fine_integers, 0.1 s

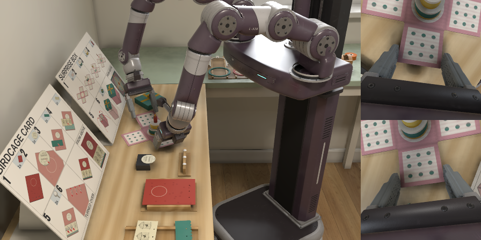R 450 -234 825, 2 55 -83, 100 -4 0, 80. L 462 -17 825, -3 -56 -83, -100 5 0, 80. Base. Camera 947 994 1592, -40 -75 -52, -88 48 -3
45036,-23449,82539,-19326,-18549,-5810,7985,46152,-1661,82508,18365,-19224,5537,7986,0,0,0

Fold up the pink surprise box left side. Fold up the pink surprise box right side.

45088,-23325,82582,-19435,-18502,-5823,7598,46148,-1739,82561,18389,-19231,5476,7599,0,0,0
